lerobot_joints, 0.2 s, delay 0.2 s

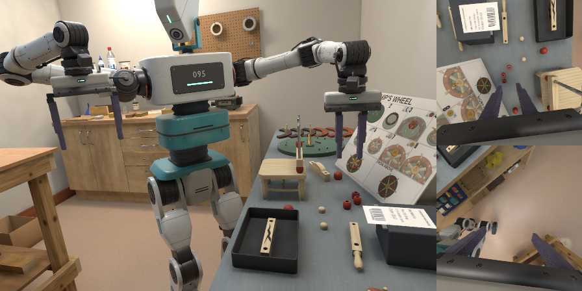R joints 27 105 -6 127 -65 99 -146, 285 -389 246, 0 0 -100, 0 -100 0, 128. L joints 101 25 -106 58 -75 86 -13, 599 213 142, -1 0 -100, -69 -72 1, 39. Torso joints 365. Base. Camera 1090 -437 392, -86 44 -25, 48 87 -9
{"right_j1.pos": 27.4, "right_j2.pos": 105.5, "right_j3.pos": -5.8, "right_j4.pos": 127.0, "right_j5.pos": -65.5, "right_j6.pos": 98.8, "right_j7.pos": -145.7, "right_grip.pos": 100, "left_j1.pos": 101.0, "left_j2.pos": 24.5, "left_j3.pos": -106.3, "left_j4.pos": 57.7, "left_j5.pos": -74.7, "left_j6.pos": 86.2, "left_j7.pos": -12.9, "left_grip.pos": 30, "t1.pos": 365.0, "forward.pos": 0.0, "left.pos": 0.0, "turn_left.pos": 0.0}

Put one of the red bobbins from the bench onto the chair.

{"right_j1.pos": 27.6, "right_j2.pos": 105.5, "right_j3.pos": -6.1, "right_j4.pos": 127.0, "right_j5.pos": -65.4, "right_j6.pos": 98.8, "right_j7.pos": -145.7, "right_grip.pos": 100, "left_j1.pos": 91.8, "left_j2.pos": 19.1, "left_j3.pos": -107.0, "left_j4.pos": 45.8, "left_j5.pos": -77.1, "left_j6.pos": 79.5, "left_j7.pos": -18.8, "left_grip.pos": 30, "t1.pos": 365.0, "forward.pos": 0.0, "left.pos": 0.0, "turn_left.pos": 0.0}
